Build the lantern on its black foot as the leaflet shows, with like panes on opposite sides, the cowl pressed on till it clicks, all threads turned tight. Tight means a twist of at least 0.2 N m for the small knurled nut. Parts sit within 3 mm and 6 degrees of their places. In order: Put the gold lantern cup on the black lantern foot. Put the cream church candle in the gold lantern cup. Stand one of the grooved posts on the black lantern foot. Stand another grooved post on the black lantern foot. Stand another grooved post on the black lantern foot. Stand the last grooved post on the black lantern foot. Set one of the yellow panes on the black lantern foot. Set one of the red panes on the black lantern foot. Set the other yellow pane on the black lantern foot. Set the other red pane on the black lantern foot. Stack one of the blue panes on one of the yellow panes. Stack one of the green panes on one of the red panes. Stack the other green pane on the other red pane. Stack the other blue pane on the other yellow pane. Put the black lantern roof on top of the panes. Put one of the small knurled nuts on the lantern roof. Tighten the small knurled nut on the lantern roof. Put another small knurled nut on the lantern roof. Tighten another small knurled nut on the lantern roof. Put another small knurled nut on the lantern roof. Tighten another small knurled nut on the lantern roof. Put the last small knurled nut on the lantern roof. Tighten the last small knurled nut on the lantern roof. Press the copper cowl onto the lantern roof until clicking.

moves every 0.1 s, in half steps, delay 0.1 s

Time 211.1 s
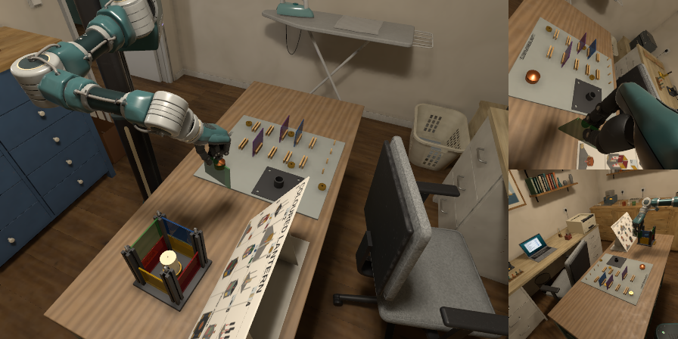C544 R477629393503600499573499569000t515537625i524550626m506551625r491535564l479540554e387579407

R483476414499560497500
R482476414501562498500
R482476414501562498500
R483476414499560497500e492492503
R483476414499560497500e497492501
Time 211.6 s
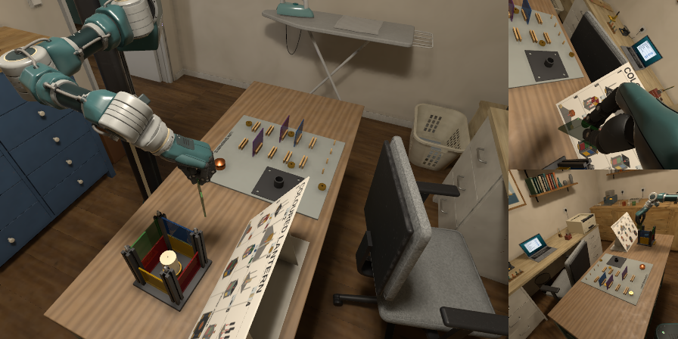C544 R471623369503600498598497519000t515537625i524550626m506551625r491535564l479540554e380576409

R485476415501562498500
R484478417501562498500
R485484420498558499500
R488510437498546499500
R495538460500530500500
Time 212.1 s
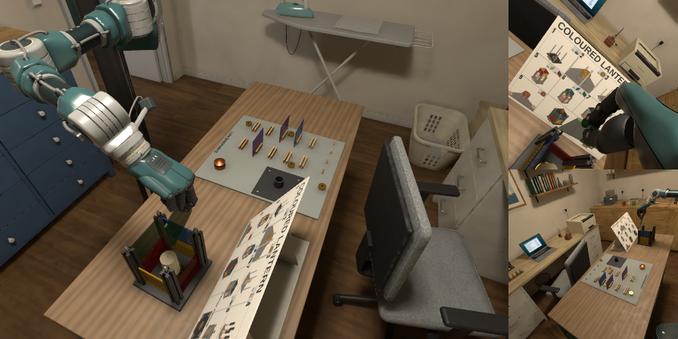C544 R466618346503600497594496465000t515537625i524550626m506551625r491535564l479540554e380572409

R500544482500514500500
R502534496
R500516504
hold
hold
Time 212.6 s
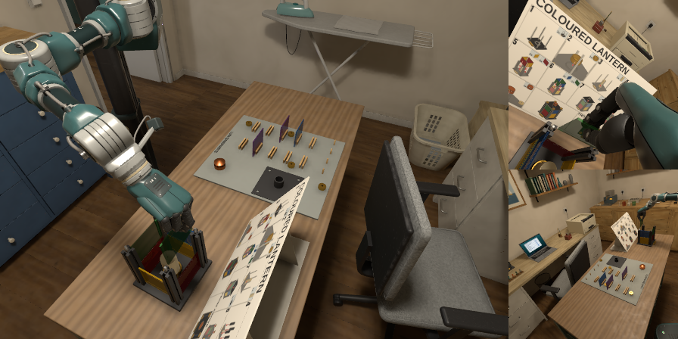C544 R466626342503600497590496456000t515537625i524550626m506551626r491535564l479540554e381572408

R501500503
R501500503500502500500
R503504504499504502500
R503510504
R503514504498504504500
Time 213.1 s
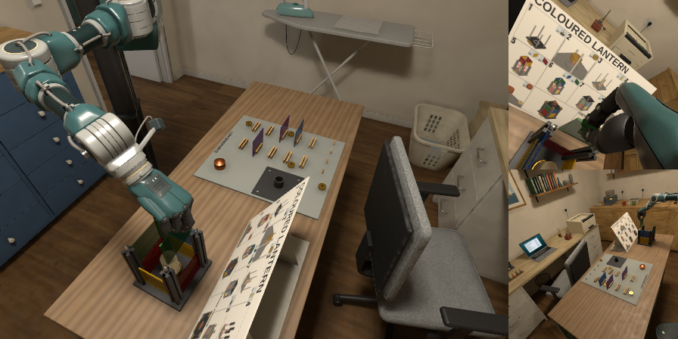C544 R466627342503600497589496455000t515537625i524550626m506551626r491535564l479540554e381572408

R503514504498506504500
R505514504498506504500
R505514504499506502500
R503512504499504502500
R500512504
